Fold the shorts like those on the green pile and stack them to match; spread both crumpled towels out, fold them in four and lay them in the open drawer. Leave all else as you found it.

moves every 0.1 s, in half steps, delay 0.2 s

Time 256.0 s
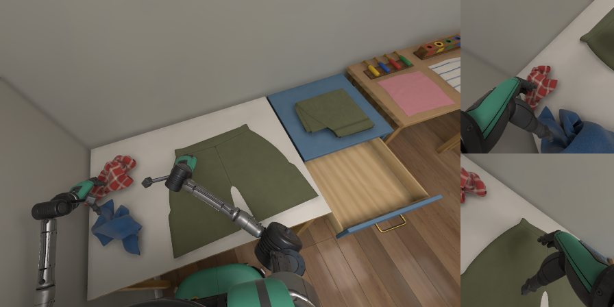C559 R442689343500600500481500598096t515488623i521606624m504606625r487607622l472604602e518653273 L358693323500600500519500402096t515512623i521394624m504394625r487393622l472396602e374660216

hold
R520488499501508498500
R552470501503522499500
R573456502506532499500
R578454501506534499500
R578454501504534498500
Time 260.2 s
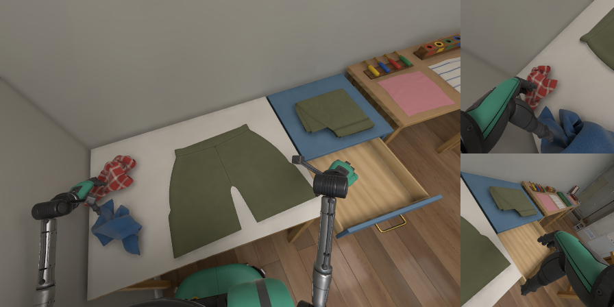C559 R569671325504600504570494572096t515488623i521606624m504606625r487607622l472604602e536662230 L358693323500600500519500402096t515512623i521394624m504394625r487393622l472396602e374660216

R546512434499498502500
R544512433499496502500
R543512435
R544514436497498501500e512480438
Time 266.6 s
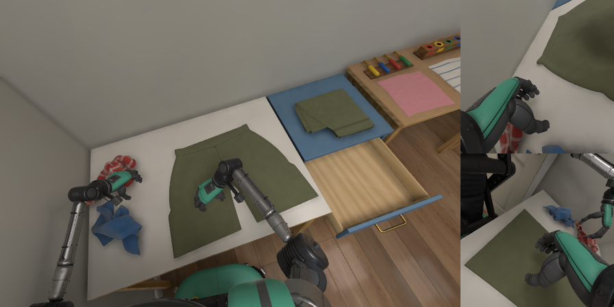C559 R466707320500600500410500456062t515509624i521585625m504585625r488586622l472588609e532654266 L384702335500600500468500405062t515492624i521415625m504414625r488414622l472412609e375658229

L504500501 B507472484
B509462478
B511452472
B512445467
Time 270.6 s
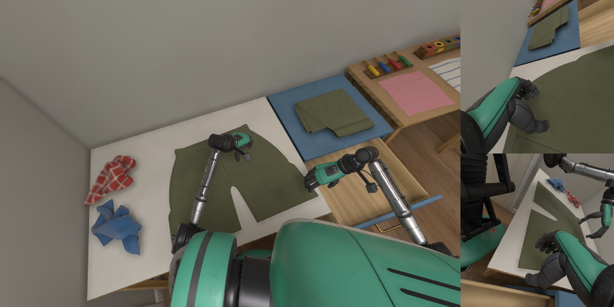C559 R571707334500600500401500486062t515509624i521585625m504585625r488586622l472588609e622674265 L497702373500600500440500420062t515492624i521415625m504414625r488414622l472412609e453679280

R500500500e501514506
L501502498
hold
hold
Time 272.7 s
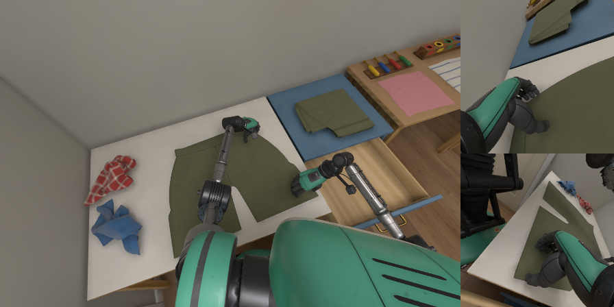C559 R560723336500600500404500472062t515509624i521585625m504585625r488586622l472588609e616681271 L506723410500600500436500423062t515492624i521415625m504414625r488414622l472412609e474665311

hold
R500506500 L500506500
R500512500 L498512496
R500516500 L498516496
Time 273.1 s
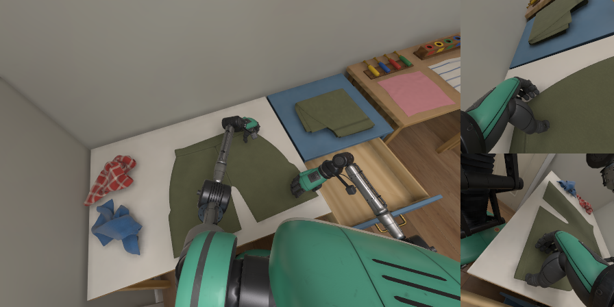C559 R560723336500600500404500472062t515509624i521585625m504585625r488586622l472588609e616681270 L506723410500600500436500423062t515492624i521415625m504414625r488414622l472412609e474665311

R500514500 L498514496
L498508499
L498508499
hold
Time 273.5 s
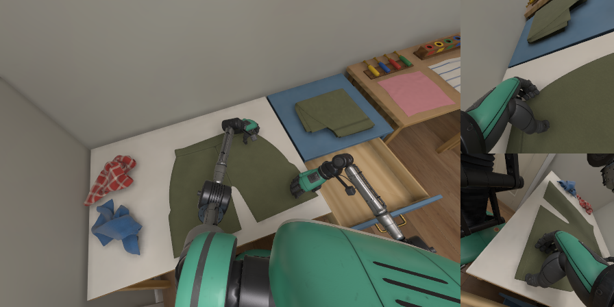C559 R560724336499600501404499472062t515508624i521585625m504585625r488586622l472588609e615681270 L506725409500600500436500423062t515492624i521415625m504414625r488414622l472412609e474665311

Rm500502501
Ri500501500
hold
Rt500505500i500495500m500496501r500496500l500494500 Lt500496500i500505500m500505500r500504500l500506500
R500508500r500495500 Lt500495500r500505500
Ri500495500m500495500r500495500l500494500 L498506499i500505500m500505500r500505500l500506500
Rt500505500i500495500m500495500r500495500l500494500 Lt500495500i500505500m500505500r500505500l500506500
R504508501i500495500m500495500r500495500l500494500 Lt500495500i500505500m500505500r500505500l500506500
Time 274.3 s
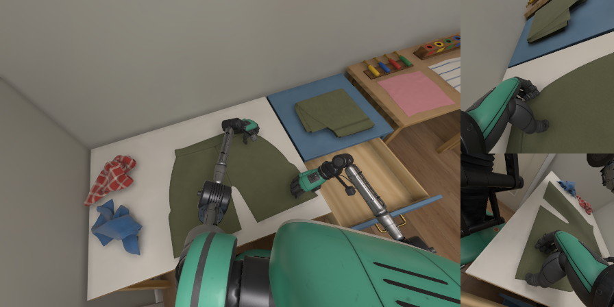C559 R560724336499600501404499472058t515510624i521583625m504583625r488583622l472583609e615682270 L506725409500600500436500423058t515491624i521418625m504417625r488417622l472417609e474665311

Rt500505500i500495500r500495500l500494500 Li500505500m500505500r500505500l501506500
Rt500505500i500495500m500495500r500495500l500494500 Lt500495500i500505500m500505500r500505500l501506500
Ri500495500r500495500l500494500 Lt500495500i500505500m500505500r500505500l500506500
Rt500505500i500495500m500495500r500495500l501494500 Lt500494500i500505500m500505500r500505500l500505500
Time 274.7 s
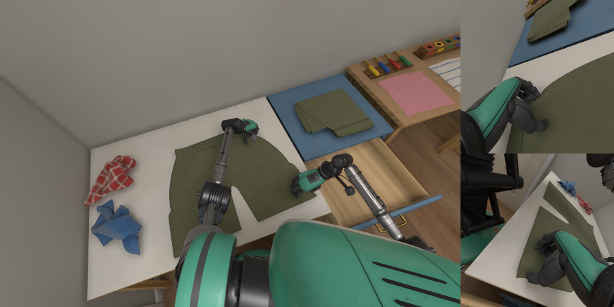C559 R560724336499600501404499472051t515514624i521579625m504579625r488577622l472576609e615682270 L505725409500600500436500423051t515489624i521424625m504423625r488423622l472424609e474665311

Rt500505500i500495500r500495500l501495500 Li500505500m500505500r500505500l500505500
Rt500505500i500495500m500495500r500495500l500495500 Lt500494500i500505500m500505500r500505500l500505500
R504508501t500505500i500495500r500495500l500495500 Lt500493500i500505500m500505500r500505500l500505500
Rt500505500i500495500m500495500r500495500l500495500 Li500505500m500505500r500505500l500505500
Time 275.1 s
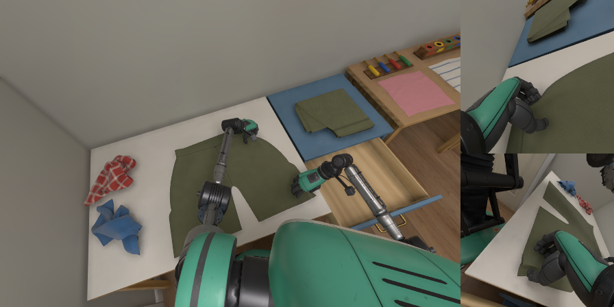C559 R560724336499600501404499472044t515517624i521576625m504576625r488571622l473568609e615682270 L505725409500600500436500423043t515488625i521429625m504429625r488429622l472431609e474665311

Rt500506500i500495500m500495500r500495500l500495500 Lt500492500i500505500m500505500r500505500l500505500
Rt500506500i500494500m500495500r500495500l500495500 L501506503i500505500m500505500r500505500l500505500
Rt500506500m500495500r500495500l500495500 Lt500496500i500505500m500505500r500505500l500505500
Rt501506500i500494500m500495500r500495500l500495500 Li500506500m500505500r500505500l500505500
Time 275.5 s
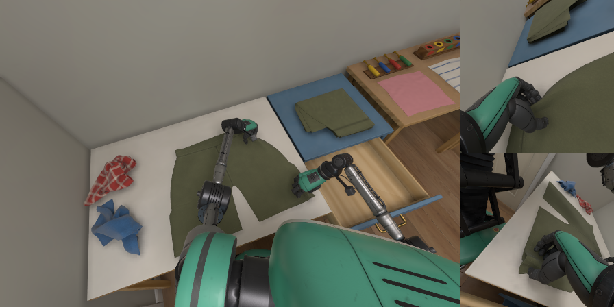C559 R560724336499600501404499472036t515522625i521574626m504571625r488564622l472562609e615682270 L505725409500600500436500423035t515486625i521435625m504435625r488435622l472438609e474665311

Rt501506500i500493500m500495500r500495500l500495500 Li500506500m500505500r500505500l500505500
Rt500506499i500498499m500495500r500495500l500495500 Li500506500m500505500r500505500l500505500
Rt500506500m500495500r500495500l500495500 Li500506499m500505500r500506500l501505500
Rt500505500m500495500r500494500l500495500 Li500506499m500505500r500506500l501505500
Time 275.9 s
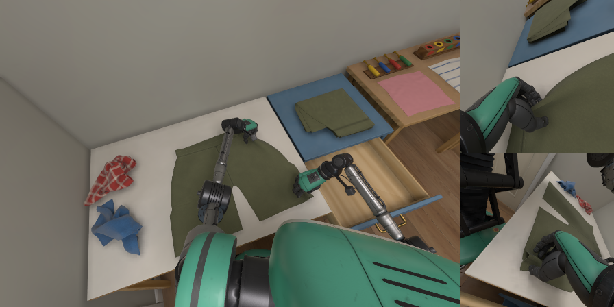C559 R560724336499600500404499472025t515529625i521572626m504565625r488558622l472555609e615682270 L505725409500600500436500423028t516485625i521442626m504441625r488441622l472444609e474665311

Rt500505500i501500500m500495500r500494500 Li500506499m500505500r500506500
Rt500507500m500494500r500494500l501498500 Lm500505500r500506500
Rt500507499m500499499 L500506500i500504499m500505500
Rt501507499 Lt499493499i500502500m500503500
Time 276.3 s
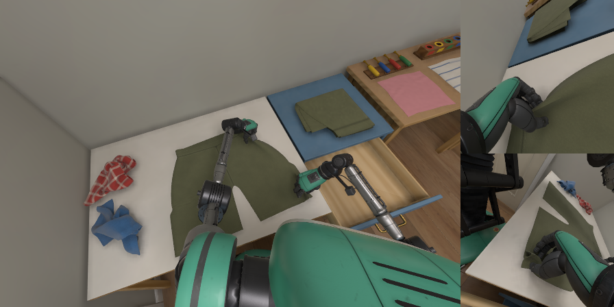C559 R560724336499600501404500472018t515533625i521571625m504561626r488551622l472549609e615682270 L506725409500600500436500423022t516485625i521449625m504447625r488448622l473450609e474665311

Rt501508499 Lt500477496i499505498m500502498
Lt502462489i498513494m500506496
Rm500501500r500501499l500501500 Lt505453480i498520489m501510494
Rt502514495i500493499m500496499r500513499l500514500 Lt504462482m501510495
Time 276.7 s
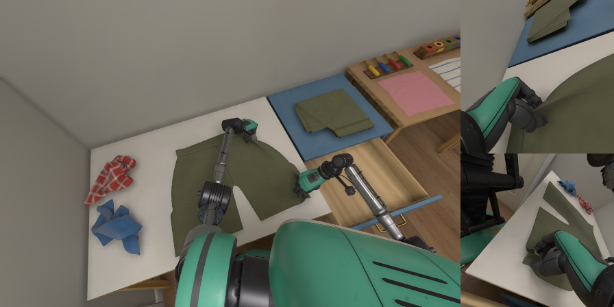C559 R560724336500600501404500472013t514538625i521572625m504561625r487548622l473549609e615681270 L506725409500600500436500423011t515479624i521453624m504452625r488452622l473451609e474665311

Rt504528486i499485496m501492497 Lt504462482
Rt506537476i499478493m501488495 Lt504462482i497520489m502510496
Rt505532479r500503500 Lm501511495
Rt504530480 Lt505462481i497522488
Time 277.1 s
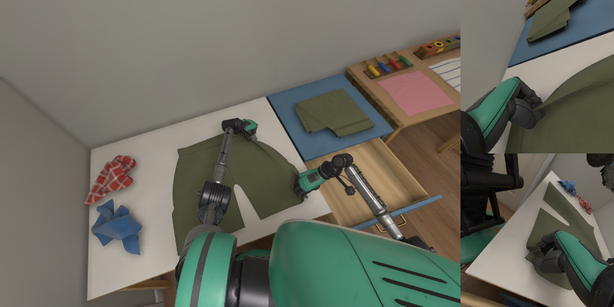C559 R560724336499600501404500472001t516548622i521569625m504561625r487558621l472559609e615682270 L506725409500600500436500423000t516468623i521454624m504454624r488453622l473451609e474665311

Lt505461481
R503506499498500499500
Lt505460480i497521488
hold
R501500498 L500498500
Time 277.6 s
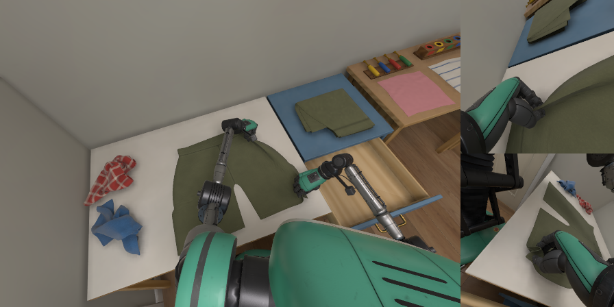C559 R560724336499600500404499472000t517550621i520568624m504561625r487561621l473563609e615681270 L506725409500600500436500423000t516468623i521454624m505454625r488453622l473451609e474665311

R501494498 L500492500
R498488499 L497486501
R497480498 L496482499
R492466495 L492472497
R486456493 L488464492500502500500
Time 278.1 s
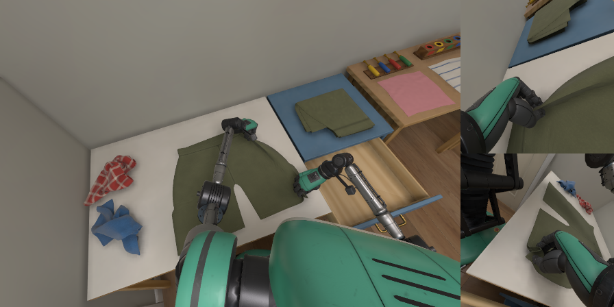C559 R560723336500600500404500472000t517550621i520568624m504561625r487561621l473563609e615681271 L506724409500600500436500424000t516468623i521453624m505454625r488453622l473451609e473666310

R479448491 L487460491500504500500
R478446490 L484462492
R479448491 L484460492500502500500
R481450492 L484462492500504500500
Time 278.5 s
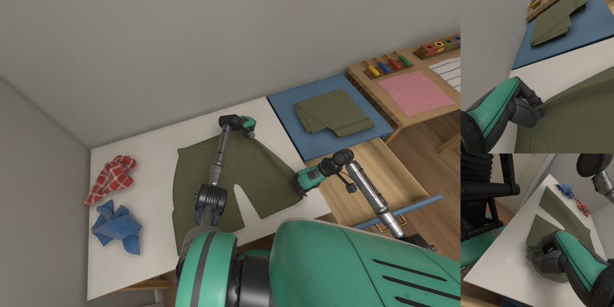C559 R557715334500600500404500472000t517550621i520567624m504561625r487561621l473563609e615681272 L503717408500600500435500424000t516468623i521453624m505454625r488453622l473451609e470667309

R487468494 L492474495m500511493
R494488498
hold
R500500500 L500500500
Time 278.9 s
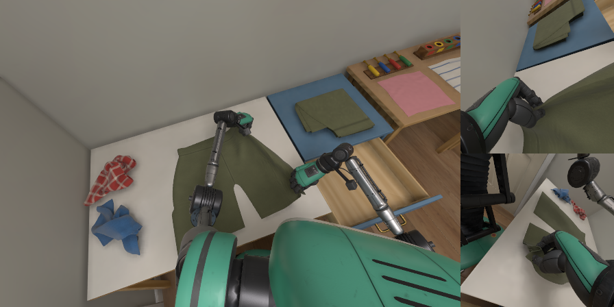C559 R553705333500600500404500472000t517550621i520567624m504561625r487561621l473563609e615680274 L500710406500600500433500426000t516468623i521453624m505454625r488453622l473451609e467668308

hold
hold
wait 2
R484480495499500502500 L494494498501502498500
R468460486499500504500 L488490497504504498500
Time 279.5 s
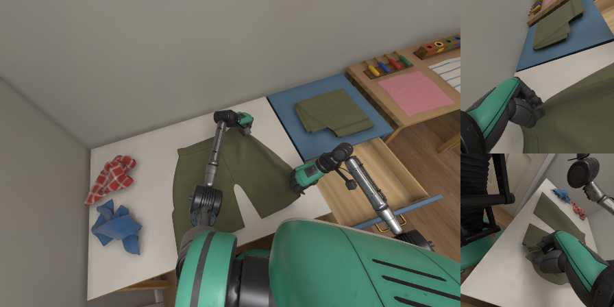C559 R553705333500600500404500472000t517550621i520567624m504561625r487561621l473563609e614680274 L500709406500600500433500426000t516468623i521453625m504454625r488453622l473451609e467668308

R459450483499500504500 L484488495505504496500
R460452484498500503500 L486488493505504496500
R460452484497500505500 L487486494505504496500
R462454485498500506500 L489488495505506496500
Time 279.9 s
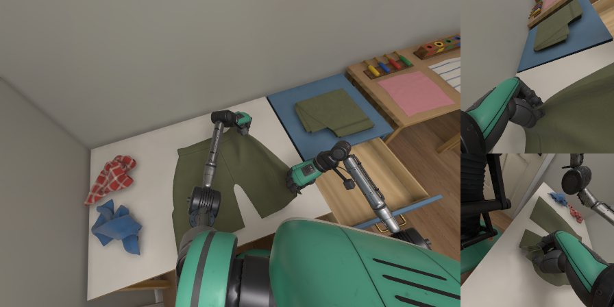C559 R548698331498600500404498472000t517550621i520567624m504561625r487561621l473563609e612680276 L499708406502600502432503427000t516468623i521453625m504454625r488453622l473451609e465668307

R460458484e485494516 L486490496503506495500
R460464481498498503500e494488520 L486488496504504493500
R459466483499496504500e491488521 L487488494505504496500
R459466483 L489490495505504496500
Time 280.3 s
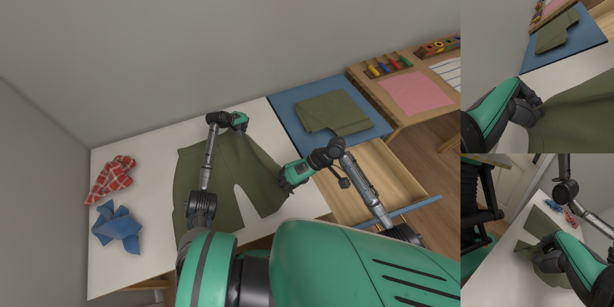C559 R539689328495600498404494472000t517550621i520568624m504561625r487561621l473563609e608679279 L496706405505600505429507430000t516468623i521453625m504454625r488453622l473451609e462670305

R459466483498498503500 L488488497503504495500
R463468483498498503500e484490521 L488490497503504495500
R476480489e496490514 L493494496
hold
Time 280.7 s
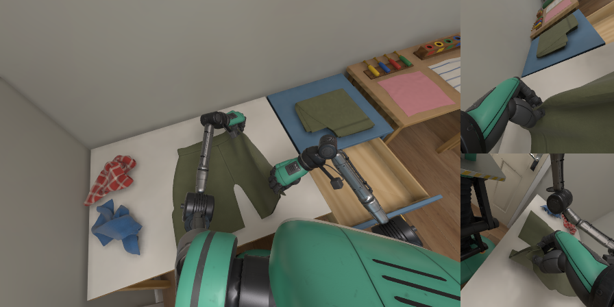C559 R530681324492600497405492470000t517550621i520568624m504561625r487561621l473563609e605677284 L493703404509599508427512432000t516467623i521453625m504454625r488453622l473451609e460671304

L500498500
hold
hold
hold
